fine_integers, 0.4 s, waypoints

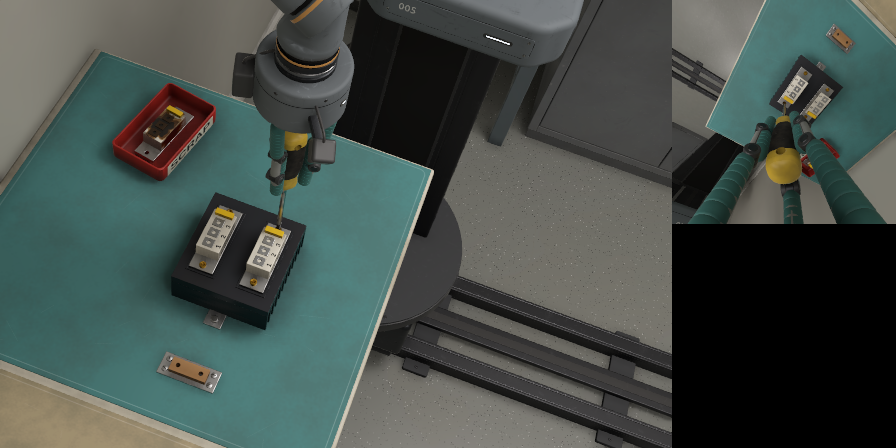R 481 -76 1035, -1 0 -100, 97 -23 -1, 28. Base. Camera 1113 77 1915, -55 -7 -83, -33 93 14
48144,-7619,103503,-24597,-19474,170,2830,0,0,0

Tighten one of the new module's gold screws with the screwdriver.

48175,-7494,103298,-30448,-7602,100,2005,-1,61,2
